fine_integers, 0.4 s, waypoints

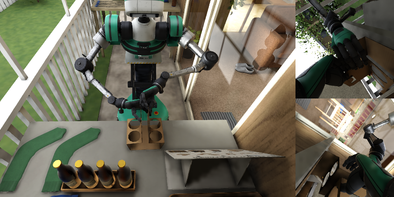R 577 1 96, 86 51 0, -50 86 11, 52, tips 15 10 124, 21 77 125, 4 77 125, -12 78 122, -27 80 110. L 591 15 168, 98 2 -20, 0 100 10, 0, tips 15 -41 124, 22 -52 125, 4 -51 125, -12 -49 122, -28 -49 109. Base. Camera 1132 -21 865, -67 4 -74, 3 100 3
57671,126,9567,-3296,15624,5046,5199,1470,1034,12368,2112,7718,12549,378,7749,12531,-1249,7774,12161,-2749,7982,10970,59070,1541,16797,647,17731,884,0,1530,-4052,12415,2184,-5239,12467,374,-5080,12530,-1217,-4899,12158,-2783,-4923,10929,0,0,0

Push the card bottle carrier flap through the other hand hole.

57615,307,9555,-3100,15685,5008,4994,1688,1366,12462,2110,7854,12550,382,7877,12528,-1248,7911,12163,-2748,8105,10968,59080,1531,16779,622,17735,867,0,1978,-7050,10912,2004,-3949,11868,458,-4275,12129,-1114,-4319,11875,-2784,-4919,10929,-19,-2,0
